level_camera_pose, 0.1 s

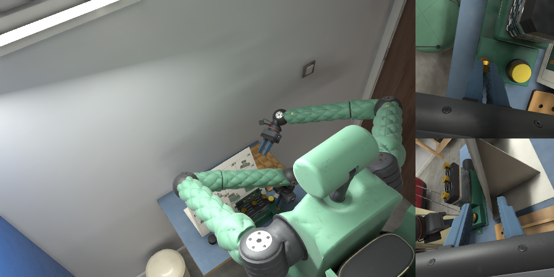R 142 1433 1084, -52 50 -69, -48 50 72, 35. L 203 1564 847, -24 96 -15, -54 0 84, 7. Base. Camera 1636, -8 76 64, 99 10 0
R535858521448550431452550572035 L551891462476596485446500584007 B500500500

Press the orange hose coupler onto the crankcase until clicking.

L551896462477596485446500584004
